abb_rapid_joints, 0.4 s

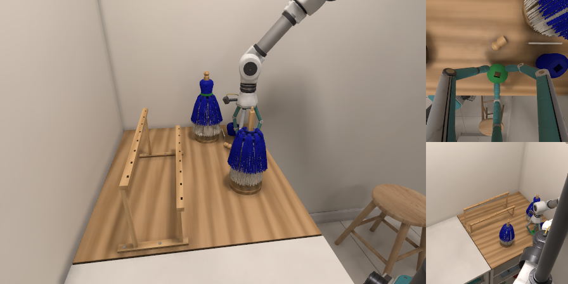R joints 81 98 -137 69 -62 40 -73, 192 -726 43, 0 0 -100, -86 -51 0, 42, tips 0 -25 199, 23 15 199, -25 14 199. Torso joints 531. Base. Camera 825 -114 518, -53 -69 -49, -79 61 1
MoveAbsJ [80.9,97.5,-136.7,69.4,-61.6,39.7,-72.9], vmax, fine, tool0;
g_MoveTo 41.6;
Set_thumb [0.0,-25.2,198.8];
Set_index [23.2,14.6,199.0];
Set_middle [-25.3,14.4,199.0];
Set_torso [530.9];
Set_base [0.0,0.0,0.0];

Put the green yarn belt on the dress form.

MoveAbsJ [80.9,98.5,-134.3,70.7,-64.7,41.2,-71.0], vmax, fine, tool0;
g_MoveTo 27.0;
Set_thumb [0.0,-17.7,196.4];
Set_index [10.6,8.1,195.9];
Set_middle [-11.3,8.4,196.0];
Set_base [0.1,0.1,0.0];
